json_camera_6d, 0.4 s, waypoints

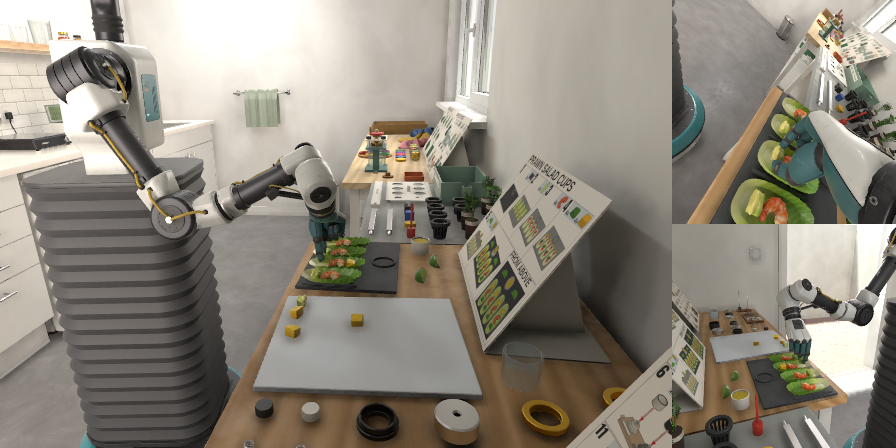R -33 68 1025, 2 95 32, 16 -32 93, 9, tips 15 29 124, 16 63 125, 7 45 63, -10 43 56, -22 42 51. Base. Camera 434, -2 -95 -32
{"arm": {"position": [-0.033, 0.068, 1.025], "rotation": [-0.986, -0.031, 0.162, 0.163, -0.318, 0.934], "gripper": 0.009, "thumb": [0.015, 0.029, 0.124], "index": [0.016, 0.063, 0.125], "middle": [0.007, 0.045, 0.063], "ring": [-0.010, 0.043, 0.056], "little": [-0.022, 0.042, 0.051]}, "base": [0.000, 0.000, 0.000]}

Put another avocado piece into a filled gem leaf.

{"arm": {"position": [-0.032, 0.081, 1.028], "rotation": [-0.986, -0.030, 0.162, 0.163, -0.316, 0.934], "gripper": 0.000, "thumb": [0.016, 0.040, 0.121], "index": [0.017, 0.052, 0.122], "middle": [0.007, 0.045, 0.063], "ring": [-0.010, 0.044, 0.055], "little": [-0.021, 0.041, 0.051]}, "base": [0.000, 0.000, 0.000]}
